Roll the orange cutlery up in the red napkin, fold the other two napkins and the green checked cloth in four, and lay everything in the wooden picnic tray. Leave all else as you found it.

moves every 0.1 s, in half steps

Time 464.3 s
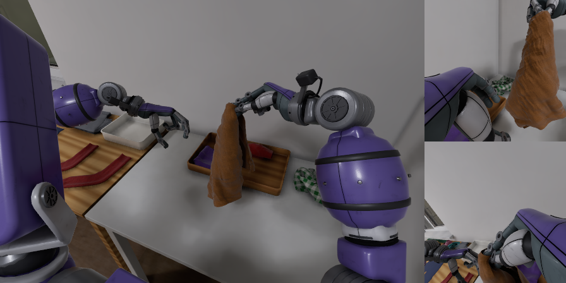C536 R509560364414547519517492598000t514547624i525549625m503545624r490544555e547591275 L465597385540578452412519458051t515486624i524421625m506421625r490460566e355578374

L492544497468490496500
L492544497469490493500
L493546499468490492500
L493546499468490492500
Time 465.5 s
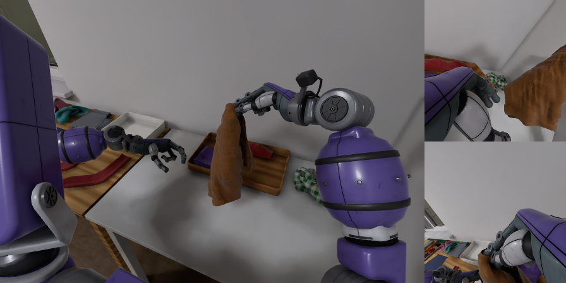C536 R509560364414547519517492598000t514547624i525549625m503545624r490544555e547591275 L462619383560535429424501436051t515486624i524421625m506421625r490460566e347601369

L500500500
hold
hold
hold
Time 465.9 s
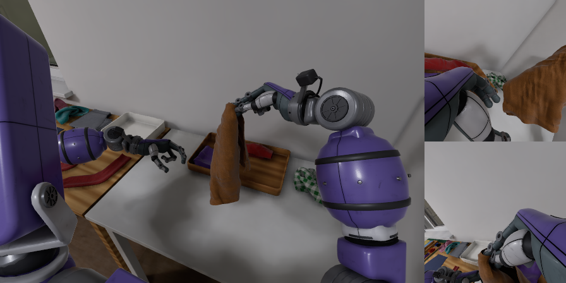C536 R509560364414547519517492598000t514547624i525549625m503545624r490544555e547591275 L462620383561534429424500435051t515486624i524421625m506421625r490460566e347602369

hold
hold
hold
hold
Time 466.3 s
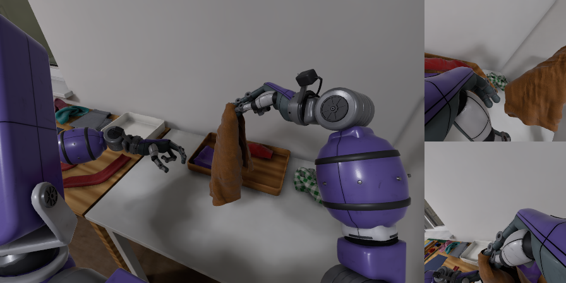C536 R509560364414547519517492598000t514547624i525549625m503545624r490544555e547591275 L462620383561534429424500435051t515486624i524421625m506421625r490460566e347602369

hold
hold
hold
hold
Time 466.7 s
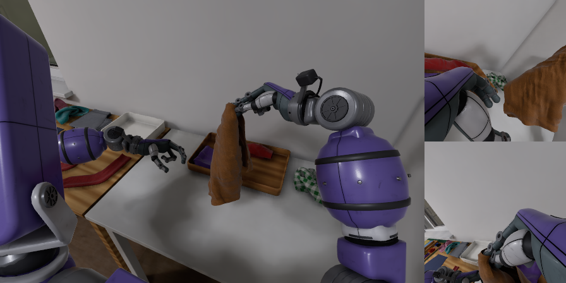C536 R509560364414547519517492598000t514547624i525549625m503545624r490544555e547591275 L462620383561534429424500435051t515486624i524421625m506421625r490460566e347602369

hold
hold
hold
hold
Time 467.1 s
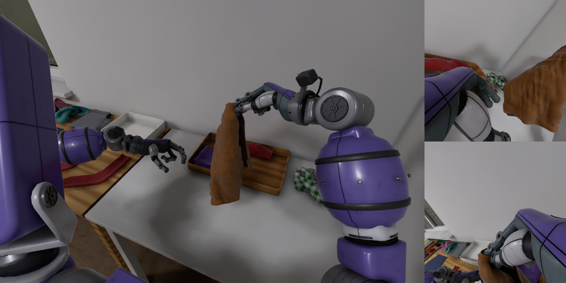C536 R509560364414547519517492598000t514547624i525549625m503545624r490544555e547591275 L462620383561534429424500435051t515486624i524421625m506421625r490460566e347602369

hold
hold
hold
hold
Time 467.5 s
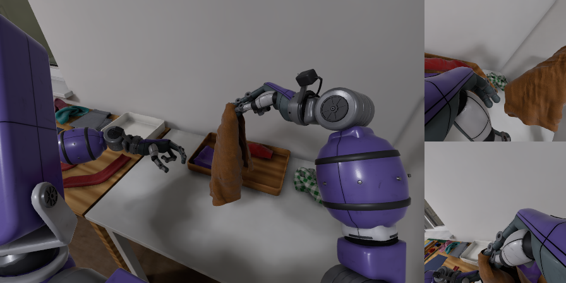C536 R509560364414547519517492598000t514547624i525549625m503545624r490544555e547591275 L462620383561534429424500435051t515486624i524421625m506421625r490460566e347602369

hold
hold
hold
hold
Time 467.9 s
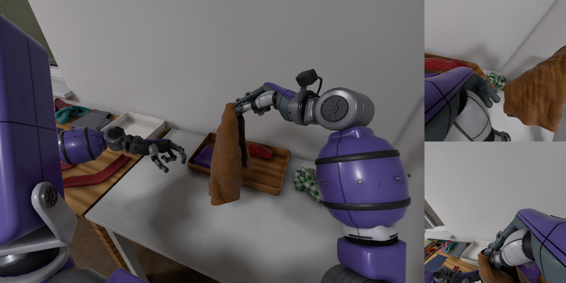C536 R509560364414547519517492598000t514547624i525549625m503545624r490544555e547591275 L462620383561534429424500435051t515486624i524421625m506421625r490460566e347602369

hold
hold
hold
hold
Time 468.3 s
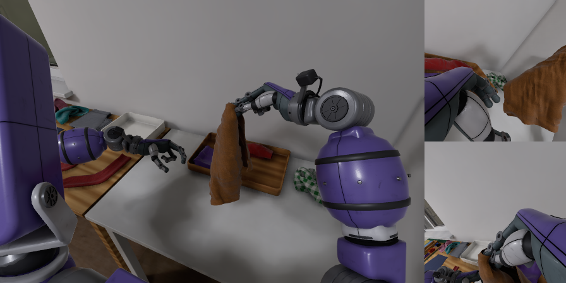C536 R509560364414547519517492598000t514547624i525549625m503545624r490544555e547591275 L462620383561534429424500435051t515486624i524421625m506421625r490460566e347602369

hold
hold
hold
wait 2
R500500500500496500500
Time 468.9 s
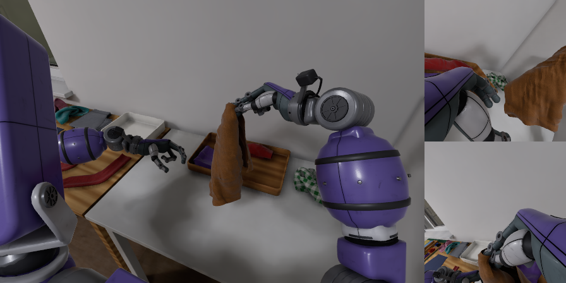C536 R509560364414547519517492598000t514547624i525549625m503545624r490544555e547591275 L462620383561534429424500435051t515486624i524421625m506421625r490460566e347602369

R499500498501494497500
R497498499501492493500
R497496497502488490500
R496496495504482488500
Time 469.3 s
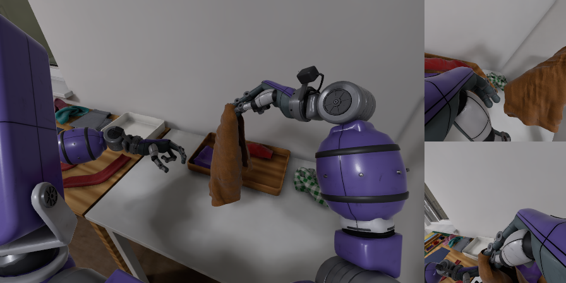C536 R509559363415551513508489599000t514548624i525549625m503545624r490544555e547590278 L462620383561534429424500435051t515486624i524421625m506421625r490460566e347602369

R496496495505478485500e495482524
R496494495506478482500
R495494493507478482500
R495496493508478484500
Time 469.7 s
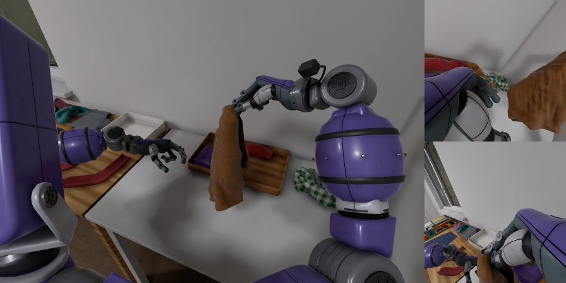C536 R508559361420560503492485599000t514548624i525549625m503545624r490544555e545587284 L462620383561534429424500435051t515486624i524421625m506421625r490460566e347602369

R495494493509476485500
R495494493509476485500
R493494494509478485500
R492496492511478485500
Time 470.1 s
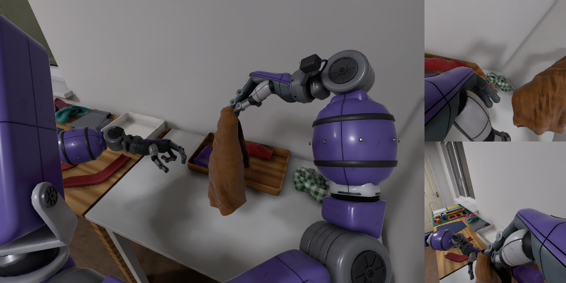C536 R507558360428569494474481595000t514548624i525549625m503545624r490544555e543584290 L462620383561534429424500435051t515486624i524421625m506421625r490460566e347602369

R494496492512478486500
R494496492512480486500
R494494492512480488500
R492496492514478488500
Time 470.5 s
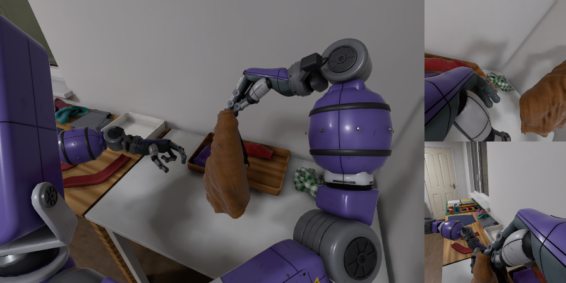C536 R506557357437577490455475586000t514548624i525549625m503545624r490544555e541582294 L462620383561534429424500435051t515486624i524421625m506421625r490460566e347602369

R492498492514478488500
R492498492513480490500
R494496492514480492500
R494498492516480491500
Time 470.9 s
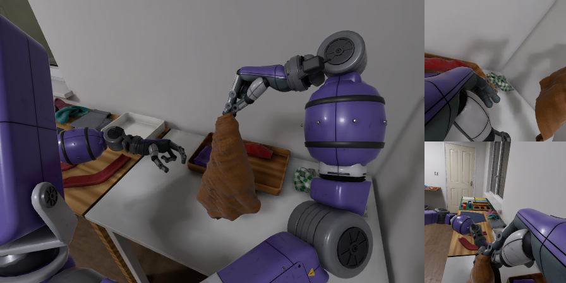C536 R505557356445583489440470574000t514548624i525549625m503545625r490544555e540580297 L462620383561534429424500435051t515486624i524421625m506421625r490460566e347602369

R492500492516480491500
R492500492516480491500
R492498490517480493500
R492498490517482495500
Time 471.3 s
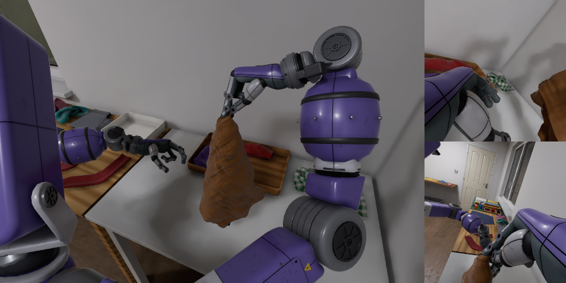C536 R504557354452587493428466561000t514549624i525549625m503545625r490544555e538580299 L462620383561534429424500435051t515486624i524421625m506421625r490460566e347602369

R492500490516482496500
R494500492516482496500
R494500492518480497500
R494500490516482498500
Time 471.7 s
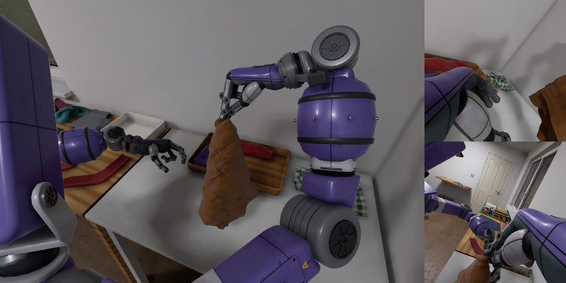C536 R502557352455589498420461545000t514549624i525549625m503545625r490544555e538581301 L462620383561534429424500435051t515486624i524421625m506421625r490460566e347602369

R492500490516482498500
R492500492517482499500
R494500492518482501500
R494500492516482502500e501504497
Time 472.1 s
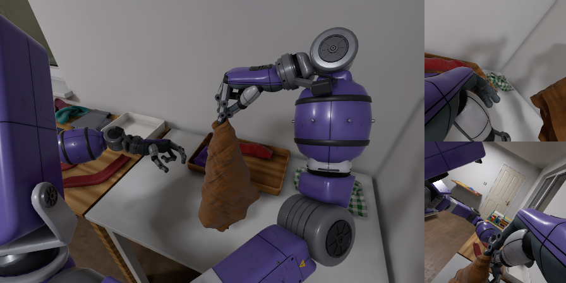C536 R501557350455589503415456529000t513549624i525549625m503546625r490544555e537582302 L462620383561534429424500435051t515486624i524421625m506421625r490460566e347602369

R494500492516484502500e500506500
R496500491513486501500e499506503
R497500493510488502500
R497500497507492501500
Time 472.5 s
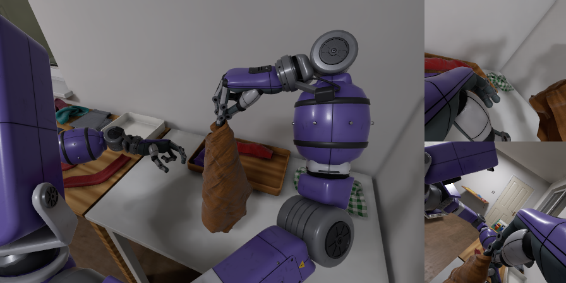C536 R500557349454588507413453516000t513549624i525549625m503546625r490544555e537584302 L462620383561534429424500435051t515486624i524421625m506421625r490460566e347602369

R497500499
hold
hold
hold
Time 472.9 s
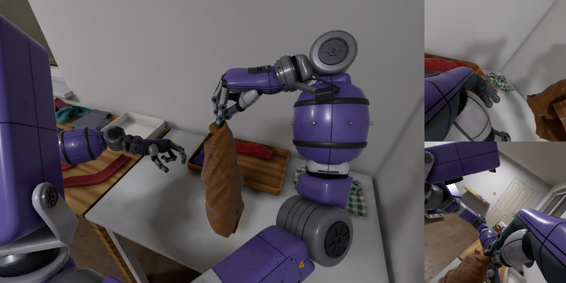C536 R500557349454588507413453515000t513549624i525549625m503546625r490544555e537584302 L462620383561534429424500435051t515486624i524421625m506421625r490460566e347602369

hold
hold
hold
hold
